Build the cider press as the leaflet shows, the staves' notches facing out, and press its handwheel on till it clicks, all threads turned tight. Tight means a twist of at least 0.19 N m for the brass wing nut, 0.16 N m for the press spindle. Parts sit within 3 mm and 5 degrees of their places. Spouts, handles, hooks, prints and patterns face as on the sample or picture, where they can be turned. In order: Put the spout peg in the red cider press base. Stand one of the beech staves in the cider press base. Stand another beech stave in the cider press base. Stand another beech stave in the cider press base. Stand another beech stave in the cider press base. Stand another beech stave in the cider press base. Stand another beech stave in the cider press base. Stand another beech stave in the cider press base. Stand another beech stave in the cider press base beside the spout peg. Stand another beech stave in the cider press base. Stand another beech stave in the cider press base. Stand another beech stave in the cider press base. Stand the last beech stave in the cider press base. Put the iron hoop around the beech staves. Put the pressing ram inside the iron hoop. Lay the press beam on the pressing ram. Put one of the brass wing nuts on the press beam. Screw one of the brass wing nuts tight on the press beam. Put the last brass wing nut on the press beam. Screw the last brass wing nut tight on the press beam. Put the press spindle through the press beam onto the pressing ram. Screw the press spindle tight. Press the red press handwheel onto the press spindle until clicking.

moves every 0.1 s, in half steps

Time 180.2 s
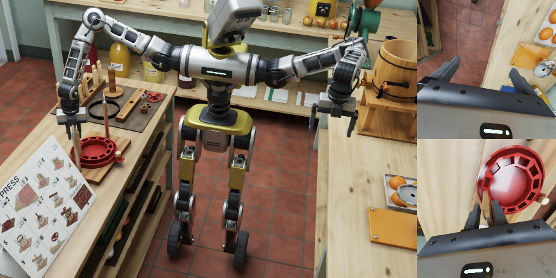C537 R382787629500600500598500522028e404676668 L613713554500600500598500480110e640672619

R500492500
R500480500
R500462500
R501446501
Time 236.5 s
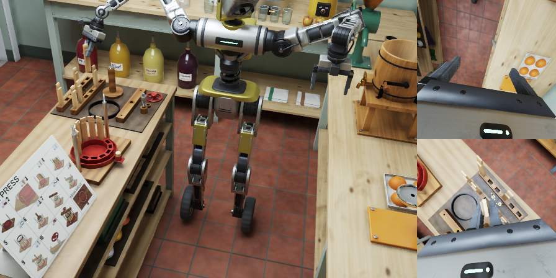C537 R372757749463587467432499573013e450670785 L626713620500600500598500479110e654671685

R557544424499536499500
R554546426499534499500
R551550432500532500500
R547550439500530500500
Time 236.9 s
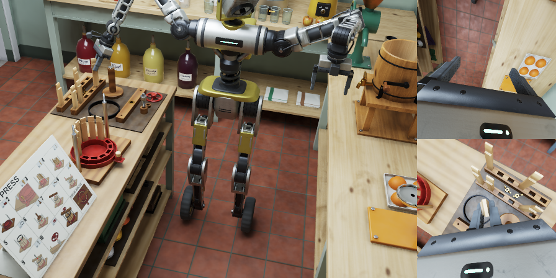C537 R383767733456587477453500588013e440656760 L626713620500600500598500479110e654671685

R534540458500522500500
R521526476500514500500
R511512489
hold
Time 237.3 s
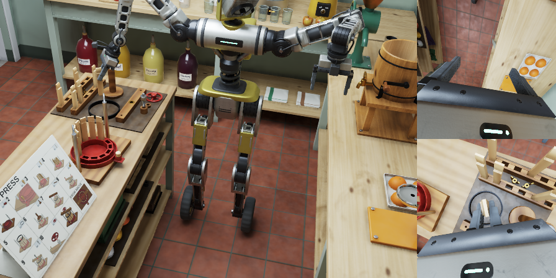C537 R389773727454587482464500593013e434656745 L626713620500600500598500479110e654671685

hold
hold
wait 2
R499500499
hold
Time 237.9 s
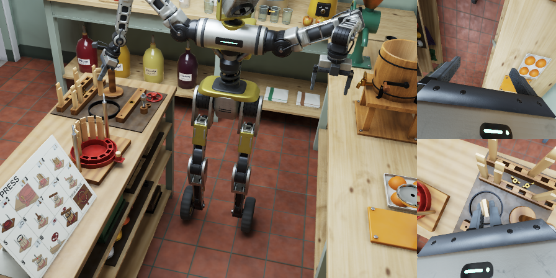C537 R389773726454587482464500593013e434656745 L626713620500600500598500479110e654671685

hold
hold
B503500500
B510500500
B520500500
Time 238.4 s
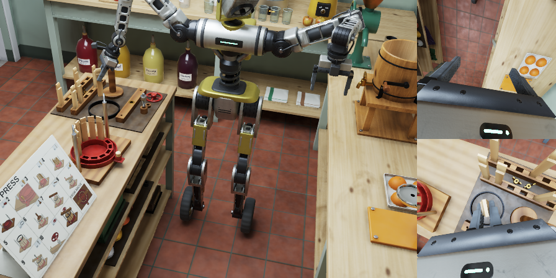C537 R388773724454587482464500593013e433657743 L626713618500600500598500479110e654671683

B531500501
B541500501
B550500501
B557500501
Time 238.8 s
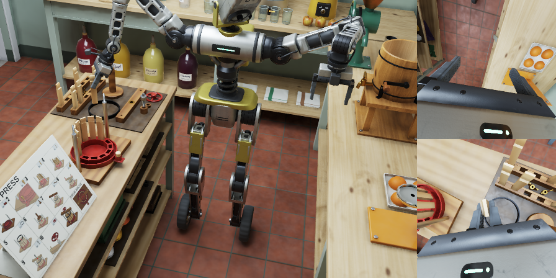C537 R384773705454587482463500593013e430657727 L622713600500600500598500479110e651671668

B563500501
B566500501
B567500501
B566500501
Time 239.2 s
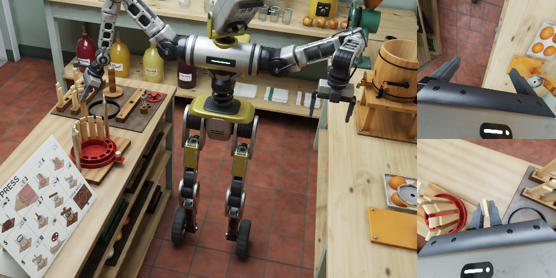C537 R378773677454587482463500593013e424657699 L616713572500600500598500479110e645671640

B564500501
B559500501
B553500501
B545500501
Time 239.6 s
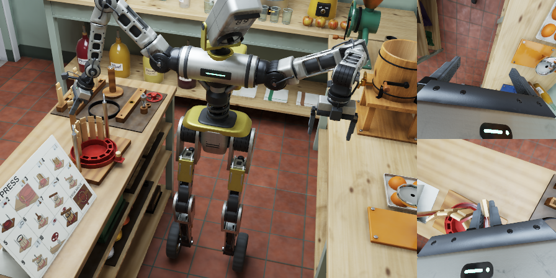C537 R373773652454587482463499593013e418657673 L611714547500600500598500480110e639671615

B536500501
B526500501
B515500501
hold
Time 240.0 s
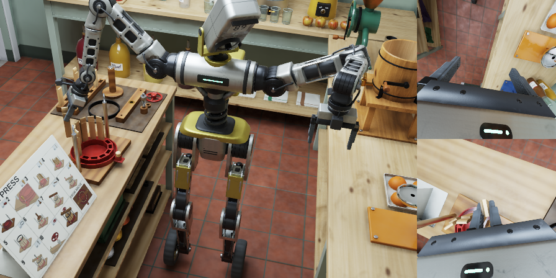C537 R371773641454587482463499593013e416657661 L610714538500600500598500480110e637671604

hold
hold
hold
hold
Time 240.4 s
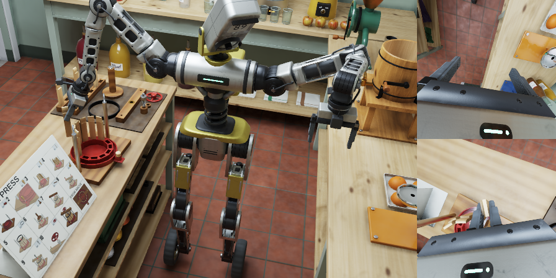C537 R371773642454587482463500593013e416657661 L610713539500600500598500480110e637671604

hold
hold
hold
Re501502516
Re503504525
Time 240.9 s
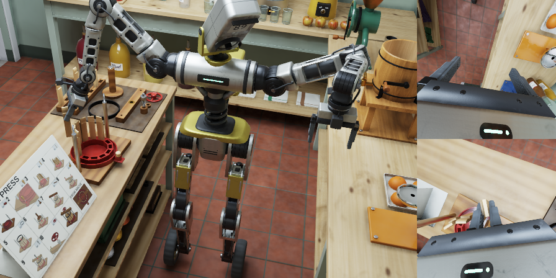C537 R371773642454587482463500593013e416657662 L610713538500600500598500480110e637671604

Re501506527
Re503506525
Re503506525
Re503506525
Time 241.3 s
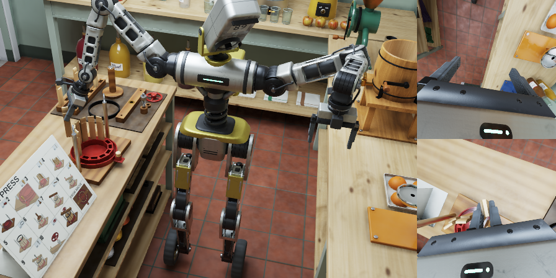C537 R371773642454587482463500593013e416658668 L610713538500600500598500480110e637671604

Re503506523
Re503508523
Re503508525
Re503508525
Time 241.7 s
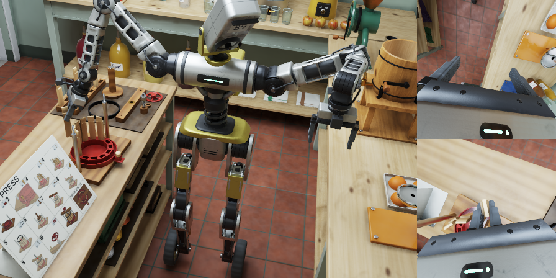C537 R371773642454587482463500593013e417660673 L610713538500600500598500480110e637671604

Re503510525
Re504512527
Re504512527
Re504512527
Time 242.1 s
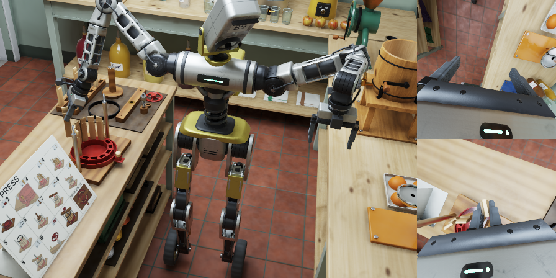C537 R371773642454587482463500593013e418662679 L610713538500600500598500480110e637671604

Re504514530
Re506518531
Re507520533
Re507522535
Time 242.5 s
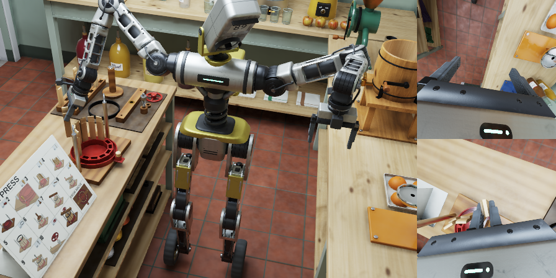C537 R371774642454587482463500593013e419666685 L610713538500600500598500480110e637672604

Re508524537
Re508526537
Re510532541
Re511536542
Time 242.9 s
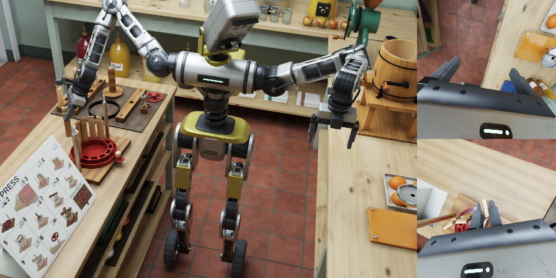C537 R371773642454587482462500593013e421672693 L610713538500600500598500480110e637671604

R499500501e513540541
Re513544541
Re513548541
Re514552540
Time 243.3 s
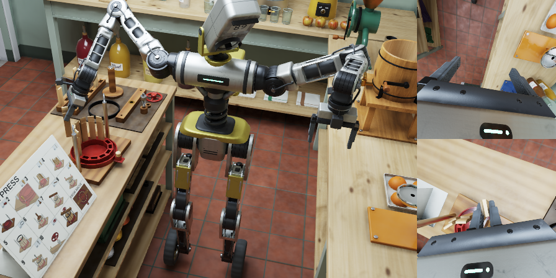C537 R371773642454587482462500593013e423681702 L610713538500600500598500480110e637671604

R500498500e514552534
R500484500e516526521
R500466500e517494508
R500438500500504500500e524470504
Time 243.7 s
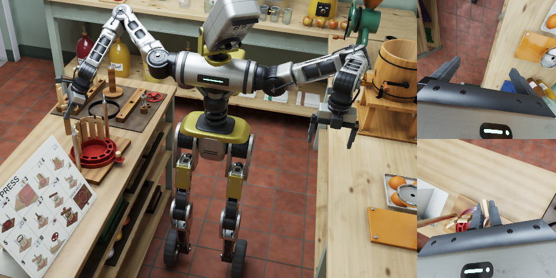C537 R371770642454587482462500593013e427687707 L610713539500600500598500480110e637672604

R501412499500512500500e528460503
R513400487500522500500e521462499
R525402472500530500500e506468489
R540418452500536500500e475490477
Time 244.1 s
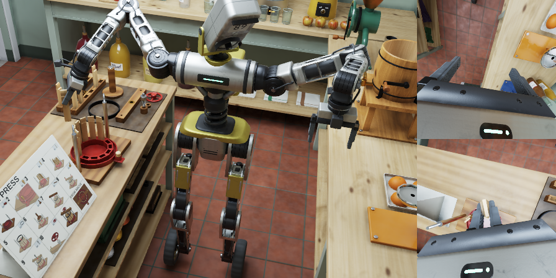C537 R374750639452587489477500597013e431679707 L610713539500600500598500480110e637671604

R552438436499540501500e443508463
R561464425499540501500e418510438
R564490422500540500500e407500407
R558532431500538500500e407510392
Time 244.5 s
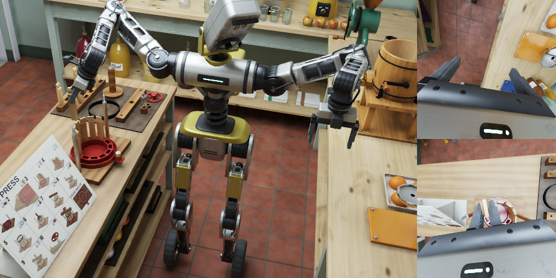C537 R384741627450587501502500600013e416679694 L610713539500600500598500480110e637671604

R547570445499536501500
R525596469497530500500
R510606490499524499500
R503606500
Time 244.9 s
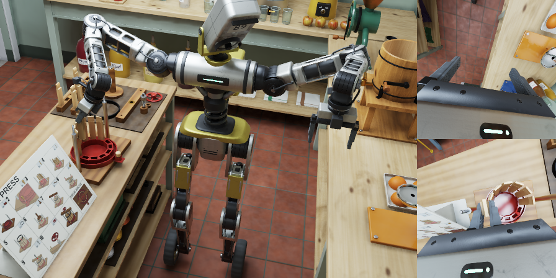C537 R392760617452587514528500596013e401688675 L610713538500600500598500480110e637671604

R501598499
R501572499
R500544500
R500520500
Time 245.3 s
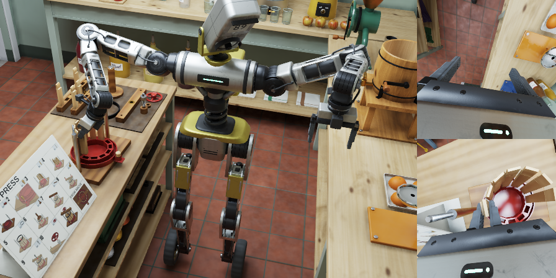C537 R393776617452587515529500596013e397694669 L610713538500600500598500480110e637671604

hold
hold
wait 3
R501500501
hold
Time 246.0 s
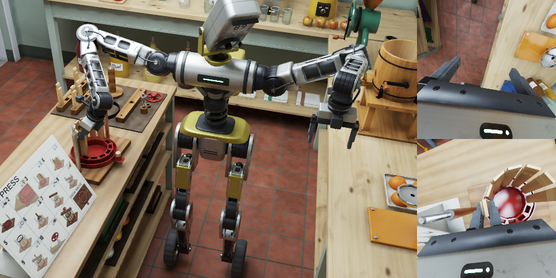C537 R393776617452587515529500596013e397695669 L610713538500600500598500480110e637671604

R501500501500502500500
hold
hold
R499508499499500501500
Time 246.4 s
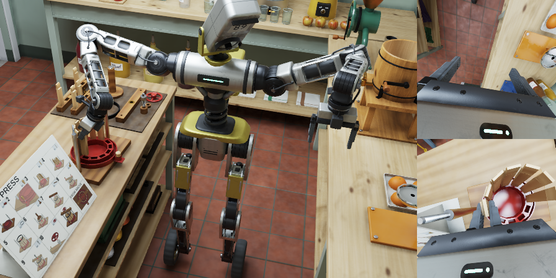C537 R393777617453587515530500595013e397695669 L610713538500600500598500480110e637671604

R497520497
R497532497
R499538499
R500538500
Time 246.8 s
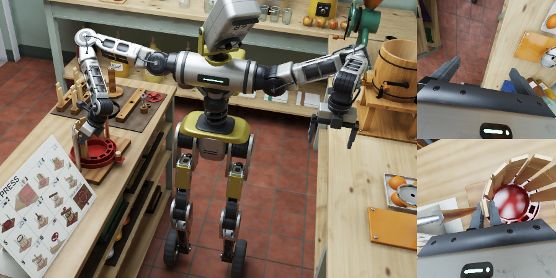C537 R393784617452587515530500595013e396698667 L610713538500600500598500480110e637671604

R499532501499500501500
R499518501
R499506499
hold
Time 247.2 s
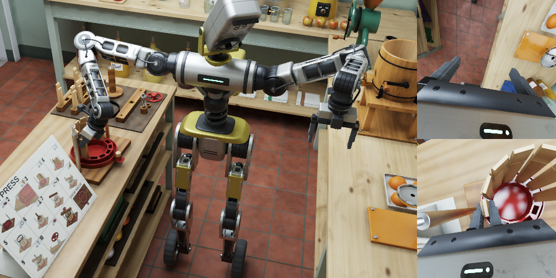C537 R393787617452587515530501595013e395700665 L610713539500600500598500480110e637671604

hold
R499502499500500500515
hold
hold
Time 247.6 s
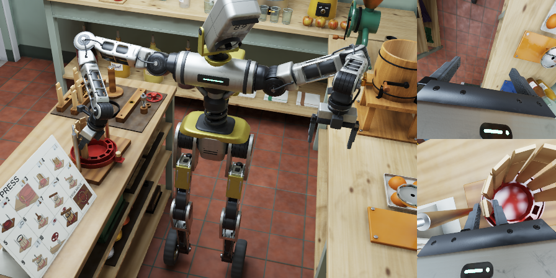C537 R392787617452587515530501595028e395701665 L610713538500600500598500480110e637671604

hold
R501496501
R501486501
R500470500
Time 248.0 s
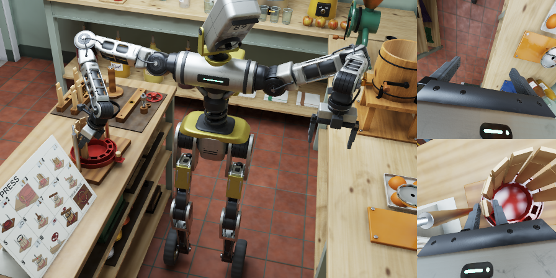C537 R393786617452587515530501595028e395700666 L610713538500600500598500480110e637671604

R499442501499502499500
R499420507499508499500
R492420531499518496500e528440548
R484432558496528490500e545430565
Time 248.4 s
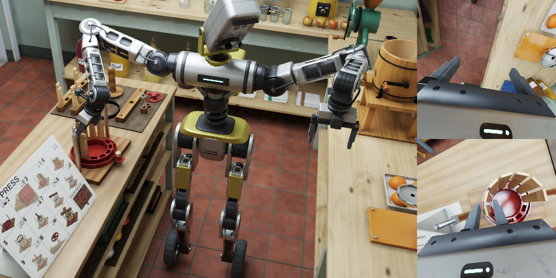C537 R391769621456588518539501592028e399690672 L610713538500600500598500480110e637671604

R476452578494534489500
R473468586494536489500
R473480589494536489500
R475488588493536490500
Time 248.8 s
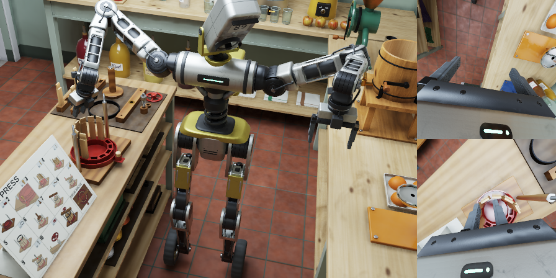C537 R386763640469592523562501578028e412676687 L610713538500600500598500480110e637671604

R473492586493536490500
R472496585492536492500e545488542
R473500583492536492500e540496540
R475502582492536492500e535500533
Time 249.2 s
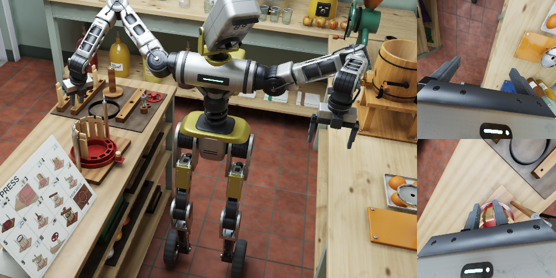C537 R380762658482596524581501559028e423672696 L610713538500600500598500480110e637671604

R475502582492536494500
R473504581490536496500
R475508582490536496500
R473510581489536494500
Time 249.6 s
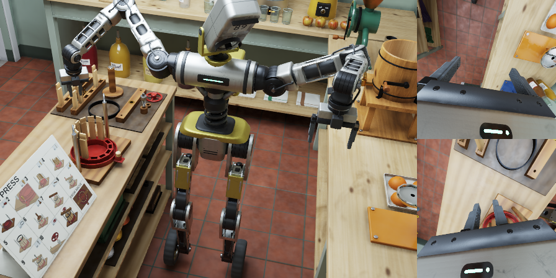C537 R375764676492598520594501535028e429673702 L610713538500600500598500480110e637671604

R473510581489536494500
R473510581490536496500
R472514582490536499500
R470516581489536500500
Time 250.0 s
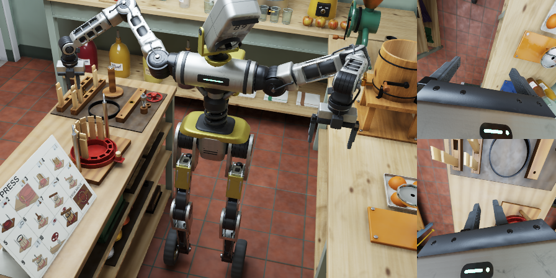C537 R369766694499599512600500508028e431679706 L610713538500600500598500480110e637671604

R469518582489534500500
R470522583489534500500
R470528581489534500500
R472530574490532501500
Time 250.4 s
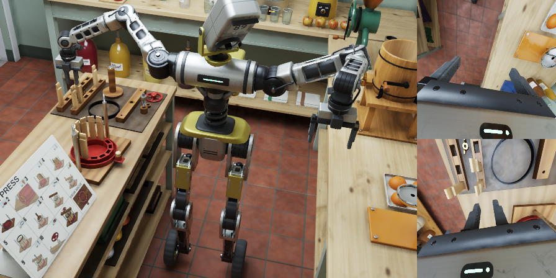C537 R363771709501600504599500486028e429688709 L610713538500600500598500480110e637672604

R480528551494522503500
R490524530497514503500
R494514511
hold
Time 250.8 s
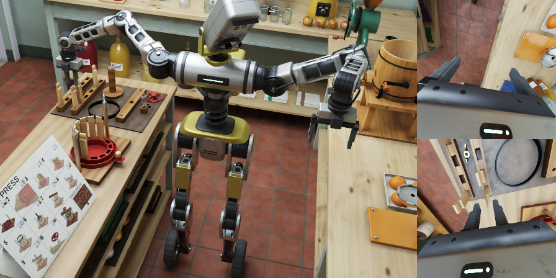C537 R360776717500600500597500474028e427695710 L610713538500600500598500480110e637672604

R500500500
R500500500500500500500
hold
hold
R500508497
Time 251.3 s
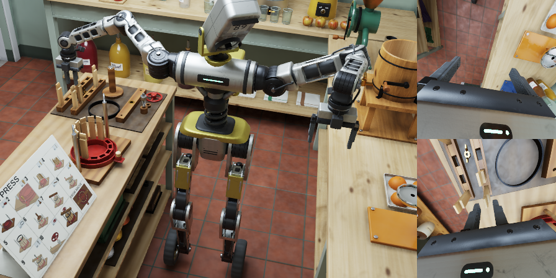C537 R360776717500600500596500474028e427695710 L610713538500600500598500480110e637671604

R501518496
R500536497
R500550500
R500556500
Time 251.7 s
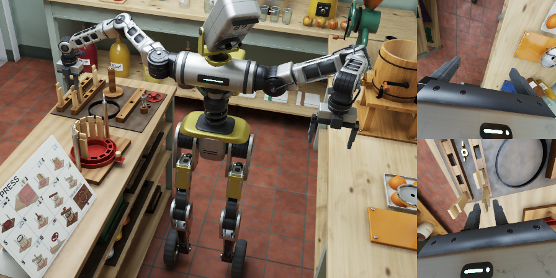C537 R360783716500600500597500474028e426699710 L610713538500600500598500480110e637671604

R500554500
R500540500
R500526500
hold
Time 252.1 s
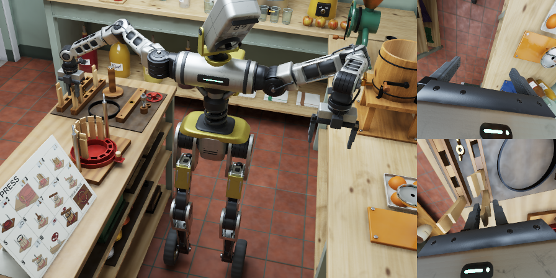C537 R360792716500600500596500474028e424705709 L610713538500600500598500480110e637671604

hold
R500500500
R500500500500500500472
hold
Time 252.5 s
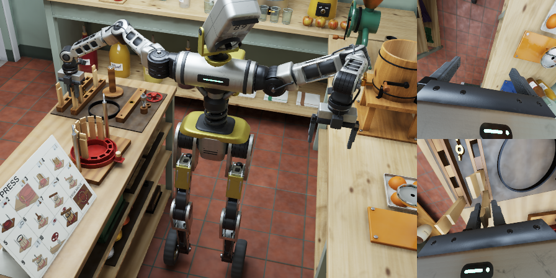C537 R360792716500600500597500474013e424705709 L610713538500600500598500480110e637671604

hold
hold
R500492500
R500480500
R500460497500502500500
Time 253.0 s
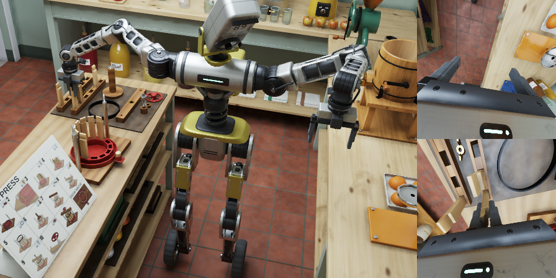C537 R360791716500600500597500474013e425704710 L610713538500600500598500480110e637671604

R500442492
R501430473500506500500
R503428446499510499500
R506430424499510499500e507436487
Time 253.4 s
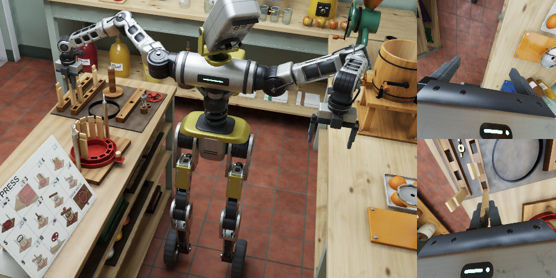C537 R360777710500600500595500470013e427694710 L610713539500600500598500480110e637671604

R511434412500512500500
R517440409500514500500
R520444407497514500500
R525448407497512500500
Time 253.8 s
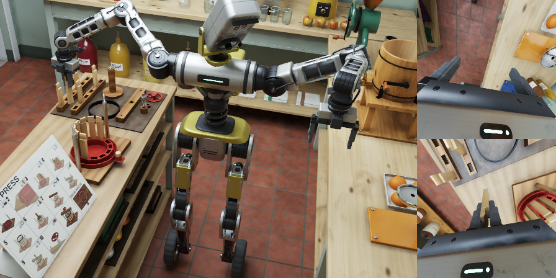C537 R363763691500600500592501461013e429681706 L610713538500600500598500480110e637671604

R530452405499512499500
R534454407500514500500
R538456405500514500500
R542460407499514499500
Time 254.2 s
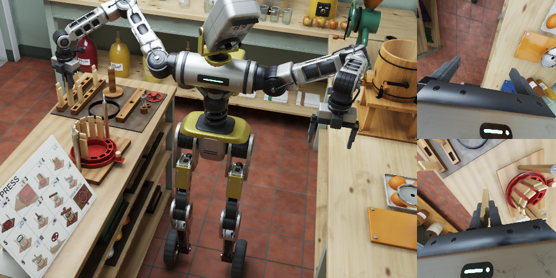C537 R371753670499600501588501452013e430672702 L610713538500600500598500480110e637671604

R547464408499514499500
R552468408499514499500e500476483
R557472410499514499500e493502499
R561478411499514499500e482530510
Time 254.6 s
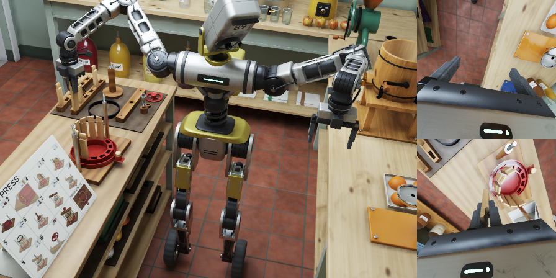C537 R382746650500600501582500443013e430668699 L610713538500600500598500480110e637671604

R565484412500514500500e470544510
R569494417500514500500e459552501
R574504421499514499500e455542489
R574520426499514499500e455522472
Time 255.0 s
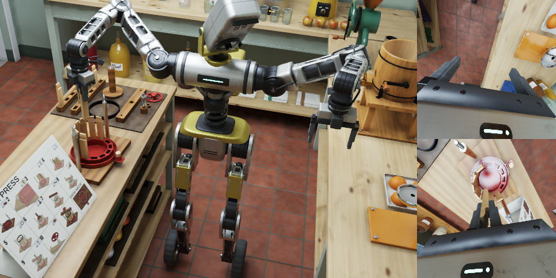C537 R397744632500600500576500435013e422677698 L610713538500600500598500480110e637672604

R572542434500514500500
R562566449500514500500
R542588469499514499500
R521600484499510499500e465506459
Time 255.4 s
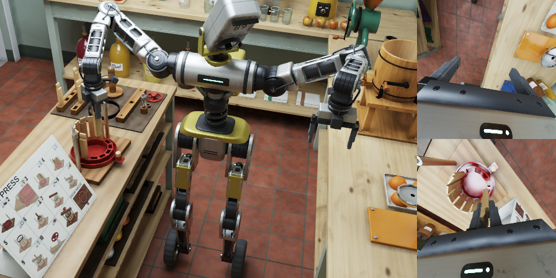C537 R409757621500600501569501428013e412679689 L610713538500600500598500480110e637671604

R507598496
R503580500499502501500
R500554500
R499530501
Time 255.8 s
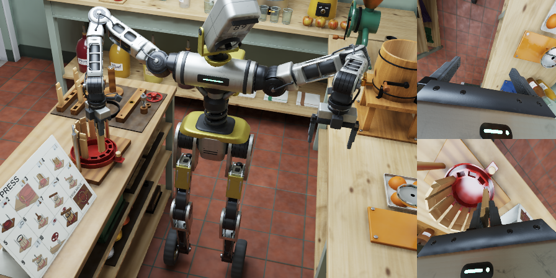C537 R411775620500600500568500426013e406682682 L610713538500600500598500480110e637671604

R499512501
hold
hold
R501508499
